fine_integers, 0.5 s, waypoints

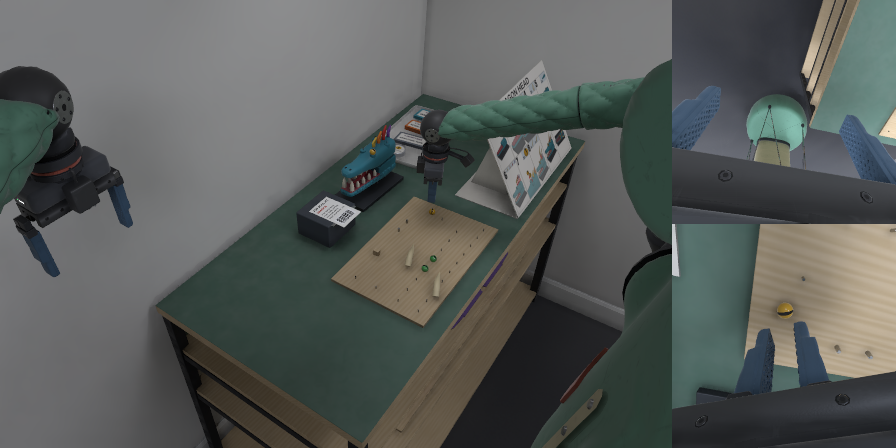R 679 -744 71, 0 0 -100, -41 91 0, 20. L 783 115 498, 0 0 -100, 0 -100 0, 110. Base. Camera 153 374 1007, 46 -61 -65, -81 -58 -4
67886,-74398,7134,6616,-30708,29,1973,78308,11540,49812,-31391,-5,39,11000,0,0,0

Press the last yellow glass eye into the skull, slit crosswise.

67136,-74443,4846,5031,-30992,6,1973,78319,11501,49852,-31398,-3,35,11000,0,0,-1
